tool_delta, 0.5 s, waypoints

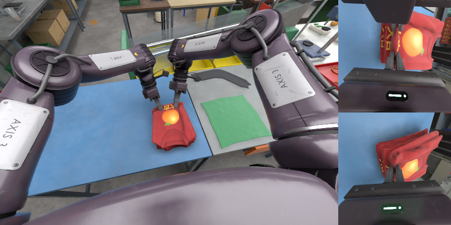R 33 524 398, -15 82 -55, 18 -53 -83, 6. L -44 524 381, 34 87 -36, 18 -44 -88, 5. Base. Camera 612, 0 83 55, 100 0 0

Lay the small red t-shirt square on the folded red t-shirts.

R500500501500500500499 L501498501492500498499 B500500500
